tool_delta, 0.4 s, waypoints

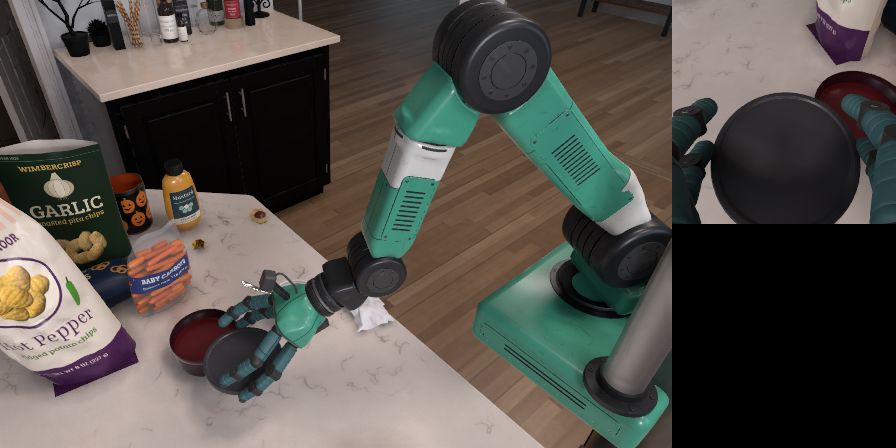R -151 605 475, -81 56 -16, -19 0 98, 94, tips 18 -58 150, 18 52 151, -18 66 148, -18 -66 148. Camera 710, 0 61 79, 100 0 0

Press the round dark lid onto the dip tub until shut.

R511586500485500509499t500499500i500501500m500485503r500515503
